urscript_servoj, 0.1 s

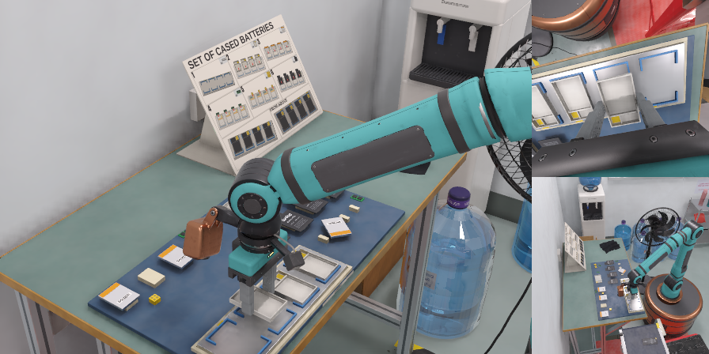R joints -20 -4 124 0 60 21, 529 172 64, 1 0 -100, 2 100 0, 53. Camera 34 904 863, 47 -71 -53, -84 -55 0
servoj([-0.3565, -0.0769, 2.1621, -0.0026, 1.0511, 0.3747])
rq_move(131)

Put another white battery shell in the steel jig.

servoj([-0.3582, -0.0905, 2.1949, -0.0018, 1.0361, 0.3762])
rq_move(138)
